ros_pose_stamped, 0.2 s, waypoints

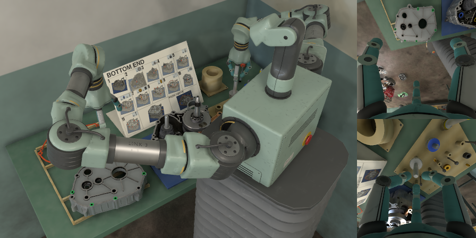R 413 -457 177, 0 0 -100, -99 10 0, 27, tips 0 -21 146, 19 11 146, -19 10 147. L 465 259 402, 0 0 -100, 0 -100 0, 142, tips 0 82 147, 71 -41 147, -71 -41 147. Base. Camera -295 785 1295, 46 -54 -70, -76 -65 0
right_pose: {position: {x: 0.4134, y: -0.4568, z: 0.1770}, orientation: {x: 0.670, y: -0.743, z: 0.000, w: 0.000}}
right_gripper: {position: 0.0269}
right_thumb: {thumb_x: 0.0000, thumb_y: -0.0213, thumb_z: 0.1464}
right_index: {index_x: 0.0188, index_y: 0.0107, index_z: 0.1463}
right_middle: {middle_x: -0.0187, middle_y: 0.0104, middle_z: 0.1465}
left_pose: {position: {x: 0.4654, y: 0.2589, z: 0.4021}, orientation: {x: -1.000, y: 0.000, z: -0.001, w: 0.000}}
left_gripper: {position: 0.1421}
left_thumb: {thumb_x: 0.0000, thumb_y: 0.0820, thumb_z: 0.1466}
left_index: {index_x: 0.0711, index_y: -0.0410, index_z: 0.1465}
left_middle: {middle_x: -0.0711, middle_y: -0.0410, middle_z: 0.1465}
base: {forward: 0.0000, left: 0.0000, turn_left: 0.000}

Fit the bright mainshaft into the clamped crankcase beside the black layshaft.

right_pose: {position: {x: 0.4141, y: -0.4562, z: 0.1674}, orientation: {x: 0.670, y: -0.743, z: 0.000, w: 0.000}}
right_gripper: {position: 0.0271}
right_thumb: {thumb_x: 0.0000, thumb_y: -0.0210, thumb_z: 0.1464}
right_index: {index_x: 0.0190, index_y: 0.0107, index_z: 0.1463}
right_middle: {middle_x: -0.0181, middle_y: 0.0107, middle_z: 0.1464}
left_pose: {position: {x: 0.4654, y: 0.2591, z: 0.4020}, orientation: {x: -1.000, y: 0.000, z: -0.001, w: 0.000}}
base: {forward: 0.0001, left: 0.0001, turn_left: 0.000}
